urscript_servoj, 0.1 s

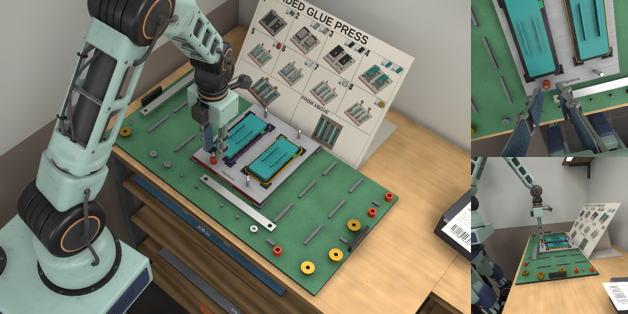R joints 13 27 15 120 -12 34 18, 445 0 89, 0 0 -100, -13 -99 0, 28. Torso joints 410. Base. Camera -250 -516 1137, 52 34 -78, 56 -83 1
servoj([0.2232, 0.4764, 0.2589, 2.0917, -0.2101, 0.5935, 0.3108])
rq_move(204)
set_torso([0.410])
set_base([0.000, 0.000, 0.0000])

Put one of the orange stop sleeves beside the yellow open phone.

servoj([0.2964, 0.4283, 0.2606, 2.1199, -0.1930, 0.6184, 0.2370])
set_base([0.000, 0.000, 0.0001])
